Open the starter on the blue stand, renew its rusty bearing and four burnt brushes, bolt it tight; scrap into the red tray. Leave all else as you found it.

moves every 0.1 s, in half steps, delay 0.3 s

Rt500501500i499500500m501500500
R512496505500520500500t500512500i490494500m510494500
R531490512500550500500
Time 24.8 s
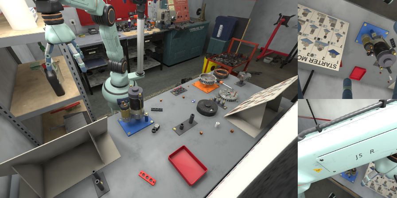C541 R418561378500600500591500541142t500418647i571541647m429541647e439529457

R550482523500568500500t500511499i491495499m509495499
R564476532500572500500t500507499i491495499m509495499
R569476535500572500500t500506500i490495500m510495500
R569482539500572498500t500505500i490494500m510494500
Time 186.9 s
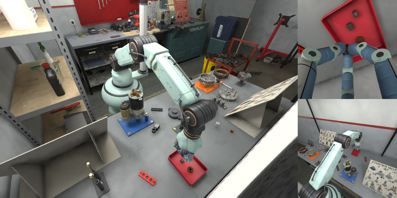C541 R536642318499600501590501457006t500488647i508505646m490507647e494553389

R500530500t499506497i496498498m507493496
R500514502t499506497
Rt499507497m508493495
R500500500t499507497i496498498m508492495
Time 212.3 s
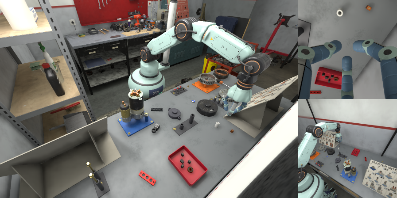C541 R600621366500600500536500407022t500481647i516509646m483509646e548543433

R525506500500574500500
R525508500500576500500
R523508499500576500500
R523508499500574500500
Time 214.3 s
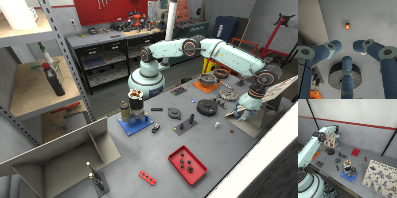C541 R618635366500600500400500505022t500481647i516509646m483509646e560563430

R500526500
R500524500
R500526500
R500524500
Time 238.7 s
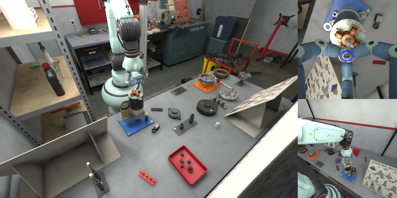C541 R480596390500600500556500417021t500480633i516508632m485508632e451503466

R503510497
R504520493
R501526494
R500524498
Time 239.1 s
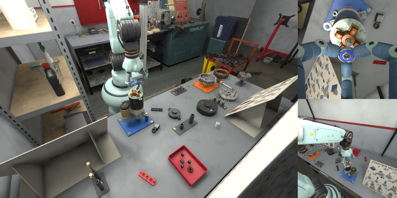C541 R480596390500600500556500417021t500480633i516509632m485508632e451503466

R500520502
R500514500
R500510500
R500508500
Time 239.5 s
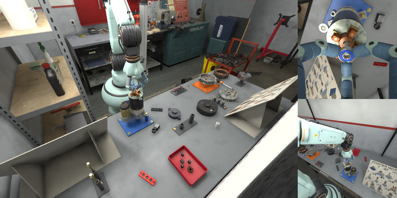C541 R480601389500600500556500417021t500480633i516509632m485508632e452503462

R500508500
R500510500
R500512500
R500510500
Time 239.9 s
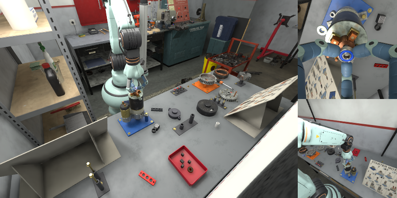C541 R480604389500600500556500417021t500480632i516509632m485508632e452503461

R500504500
hold
hold
Rt500502499i498498498m502499498
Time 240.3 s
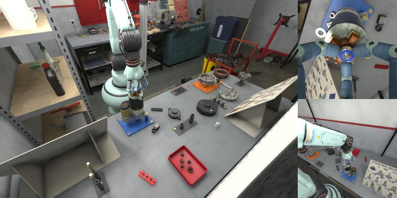C541 R480606389500600500556500417021t500480632i516509632m485508632e453503461

Rt500500499i499500500m501500500
Rt500498500i502501500m498501500
Rt500496500i503502500m497502500
Rt500497500
hold
Rt500501500i501501500m498502500
Rt500501500i501501500
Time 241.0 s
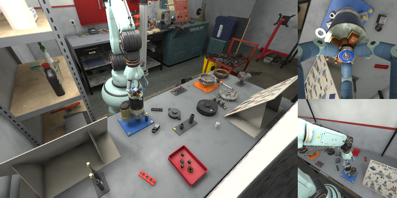C541 R480606389500600500556500417026t500477632i518510632m483509632e453503461

R500492500
R500480500
R500464500
R500454500
R500460500
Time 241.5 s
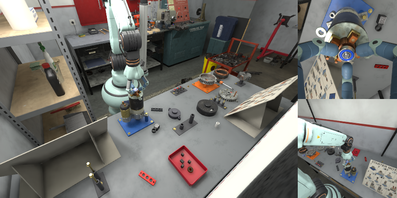C541 R480605389500600500556500417029t500477632i520511632m480511632e453503461

hold
hold
hold
R500500500
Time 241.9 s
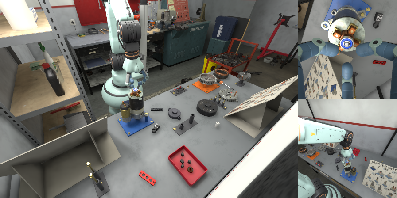C541 R480596389500600500556500417030t500477632i520512632m480511632e451503464

Rt500500501i501500501m500501501
Rt500493506i506503506m494504506
Rt500476515i522513515m478513515
Rt500457515i536521515m463521515
Rt500453508i543525508m457525508
Rt500466500i530517501m470517501
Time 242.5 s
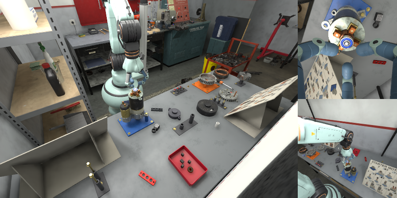C541 R480596389500600500556500417032t500476634i521512634m479512634e451503465

Rt500480497i518511497m482510497
hold
Ri504502499
Rt500499500
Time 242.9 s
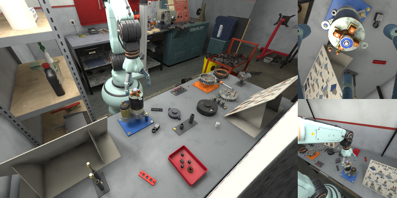C541 R480596389500600500556500417131t500427648i564537648m436537648e451503465

hold
Rt500506501i496498500m505497500
Rt500514503i488493503m513492503
Rt500535507i476487506m523487505
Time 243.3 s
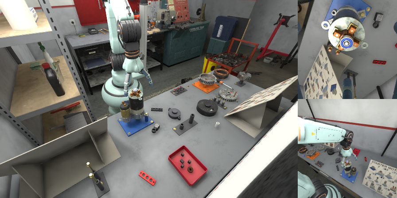C541 R480596389500600500556500417142t500418646i571541646m430541646e451503465

Rt500535506i477486505m523487504
Rt500535502i477486502m523487501
Rt500534497i477486500m523487499
Rt500526495i477487497m521488498
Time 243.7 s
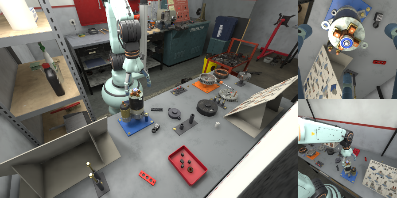C541 R480596389500600500556500417109t500440652i556533650m445532650e451503465

Rt500520494i479488497m518490498
Ri481489496m516491498
Ri486492497m515491498
Rm510494498
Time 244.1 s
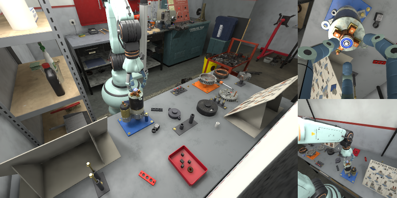C541 R480596389500600500556500417042t500480650i529516651m471517650e451503465

hold
Ri498499499
hold
R498510500
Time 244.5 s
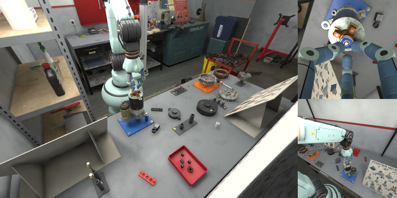C541 R480596389500600500556500417013t500487647i513507647m487508647e451503465

R498520500
R498520500
R500516500
R500514502
R500516500
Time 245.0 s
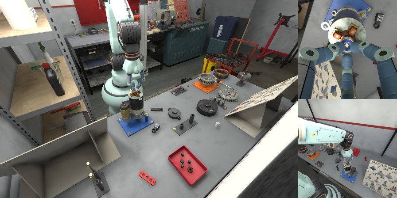C541 R480598389500600500556500417011t500487647i512506647m488507647e451503464

R500520500i501501502
R500524500t500499501i503501503
R498526500i504501504m501499499
R498528500t500498501i504500504m502499499
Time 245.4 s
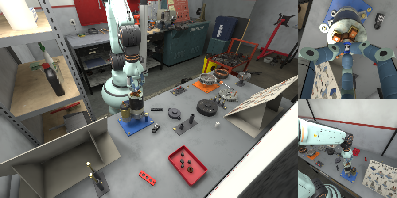C541 R480601389500600500556500417011t500487646i511507645m487507647e452503463

R500530500i503499504
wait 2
R498530500
R498526500t500501500i501501501m500501500
R498512500t500501500i500500501m500501500
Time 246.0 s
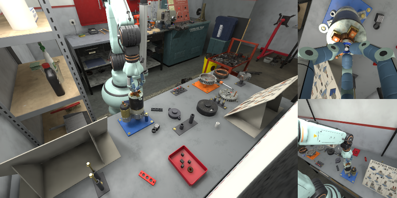C541 R480601389501600499556499417010t500486646i510506645m488506646e452503463

R498498500t500499500i501501500m499501500
R498494500t500496500i503501500m497501500
R500494500t500493500i506503500m493503500
Rt500492500i508504501m492504500
R500502500i507504501
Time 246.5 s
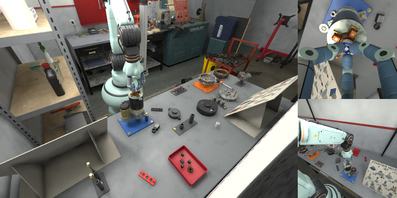C541 R480600389500600500556500417010t500486646i511506646m488507646e452503463

R500510500i505503501
R500516500
R500514500
R500512500
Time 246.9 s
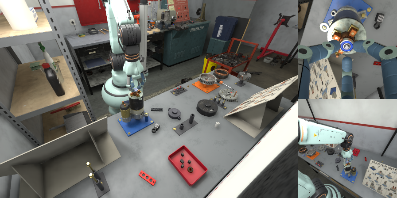C541 R480600389500600500556500417026t500478646i517510646m481510646e452503463

hold
hold
hold
Rt500504500i496498500m504498500
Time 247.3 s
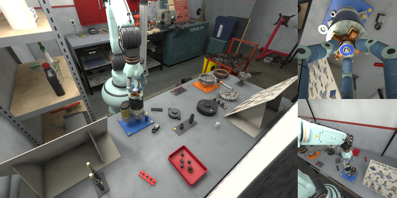C541 R480603389500600500556500417030t500477646i520511646m480511646e452503462

hold
Rt500504500i496498500
Rt500499500i496498500m504498500
Ri500499500m504498500
Rm504498500
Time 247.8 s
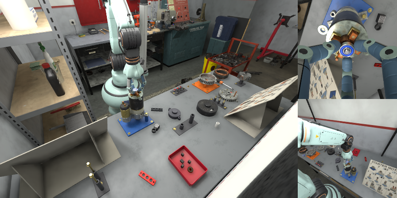C541 R480603389500600500556500417024t500479647i517510647m483510646e452503462

Rt500502499i497498498m501499499
Rt500503499i495498498m502499498
hold
R500498500i496498499
R500494500
R500494500
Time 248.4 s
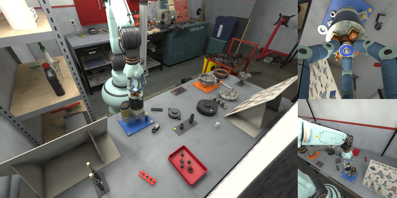C541 R480603389500600500556500417022t500479646i516510647m485508646e452503462

R500494500
hold
hold
hold
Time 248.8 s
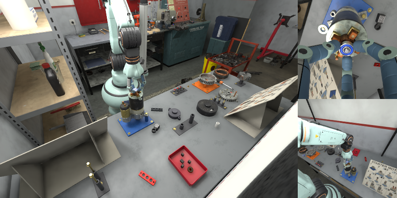C541 R480602389500600500556500417022t500479646i516510647m485508646e452503462

Ri498498499m501500500
R498498500t500501500i499499500
Rt500499500i501501500m499501500
R500494500t500496500i503502500m497502500
R500476500t500494500i504503500m495503500
R506458501t500488500i513507499m487507500
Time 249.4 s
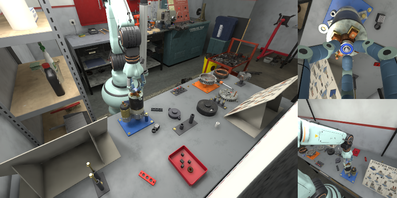C541 R480602388500600500556500417022t500479646i516510647m486508646e452503462

R535462508m488507500
R567474513500498498500m490506501
R591490517502486499500i504502500m495503501
R598502519502474500500
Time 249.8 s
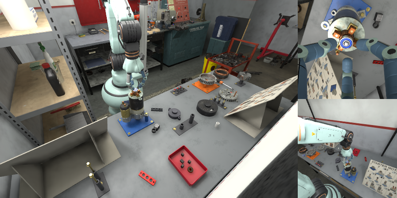C541 R481595389500600500556500417039t500470646i523514647m478513646e451503464

R596518518500468500500
R592534519500466498500
R578556516500466498500
R571576514500464498500
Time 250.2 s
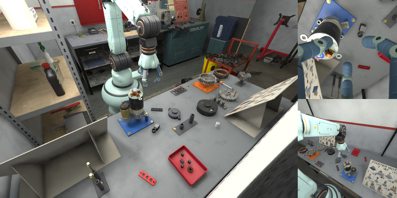C541 R501594392499600500566501425052t500466646i530517646m471517647e451503459

R565584513501466496500
R562586514501466496500
R560584514500466498500
R561586512500466498500
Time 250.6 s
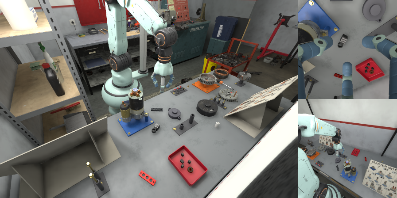C541 R518607396499600500583501445052t500466646i530517646m471517647e460504449

R561588512500466498500
R555586511499466498500
R545582510499464498500
R533574508500464498500
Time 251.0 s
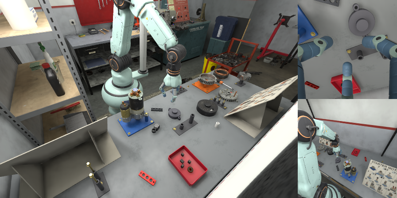C541 R531626399500600501594501467052t500466646i530517646m471517647e474508439

R518560504500466498500
R506544501500470498500
R500522500498482500500
hold
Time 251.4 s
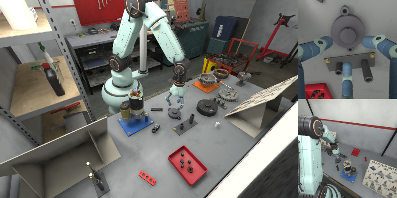C541 R540643400500600501600500494052t500466646i530517646m471517647e489516432

hold
R498514500
R496528499502502500500
R498532500
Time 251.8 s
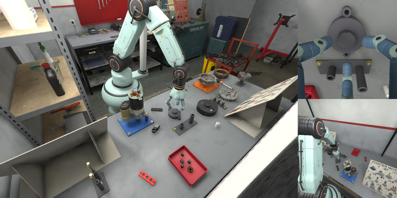C541 R540647400500600500600500505052t500466646i530517646m471517647e492518430

R500530500
R500524502
R500516502
hold
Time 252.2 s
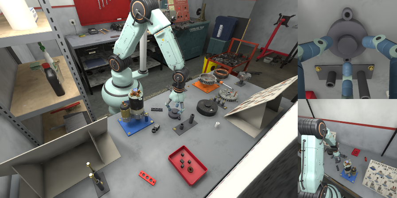C541 R540652400500600501600500504052t500466646i530517646m471517647e495520428

R500504500
hold
hold
Rt500505500i496497500m504497500
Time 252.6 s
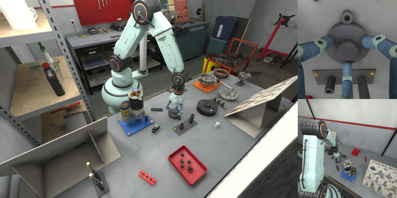C541 R540655401500600501600500504052t500466646i530517646m471517647e497522427

hold
Rm504497500
Rt500504500i496498500m505498500
Rt500504500i496498500m505498500
Rt500504500i496498500m505498500
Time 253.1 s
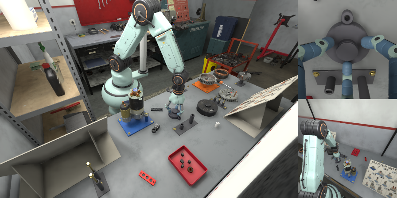C541 R540656401500600501600500504046t500470646i527515647m473515647e497522427

Rt500504500i496498500m504497500
Rt500504500i496498500m505497500
Rt500499500i496498500m500500499
Rt500503499i496498499m505497498
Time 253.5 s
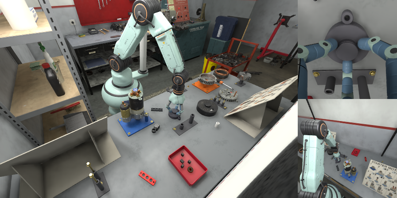C541 R540656401500600501600500504036t500474646i523513646m478513647e497522427

R500500500t500510496i489493495m513492494
Rt500513495i486492493m516490492
Rm515491493
R500494500
R500488500
R500484500
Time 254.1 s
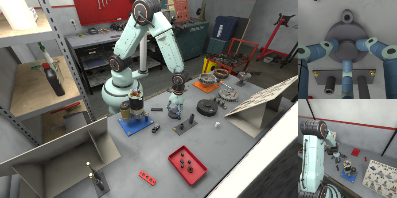C541 R540656400500600501600500504031t500476646i520511647m481511646e497522427

R498480500
R500474500t500512495i486491493m515491493
R500472500t500514494i484490491m517490491
R500482500t500515493i482489490m519489490
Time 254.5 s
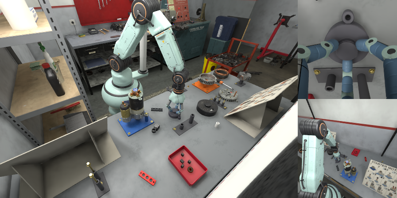C541 R540654400500600501600500504030t500476646i520512646m481511646e496521427

R500492500t500516493i481489489m519488489
R500498500
hold
R500496500
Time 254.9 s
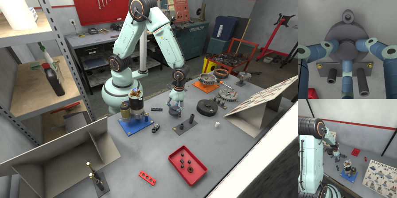C541 R540649400500600501600500504030t500476646i520511646m481511646e493519429

R500476500i483488490
R498452500
R490430498498498500500
R482414496
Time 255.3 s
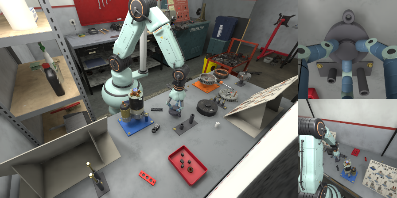C541 R540648400500600501600500504029t500476646i519512646m481511646e493519429

R468406495500498500500
R455406492
R445406489
R441410488500498500500
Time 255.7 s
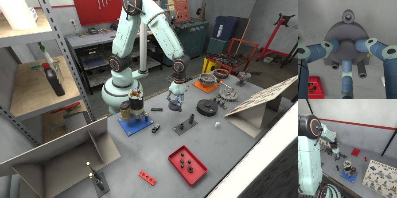C541 R538634400500600500600500505029t500476646i519511646m481511646e484513435

R437414488
R435416487501498502500
R436414485
R436418485
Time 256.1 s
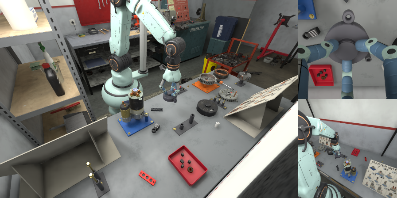C541 R527613398501600500600499506029t500476646i519511646m481511646e467506444

R427428485500498502500
R418442483i483487491m519489490
R408466481
R400486479
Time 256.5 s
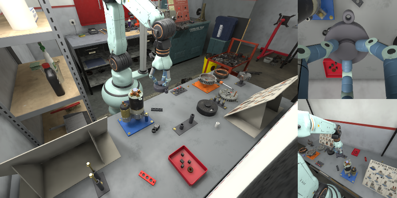C541 R513595395501600500600499507029t500476646i519511646m481511646e455503454

R406500480500498502500
R420506483
R443518487500498502500
R471526491
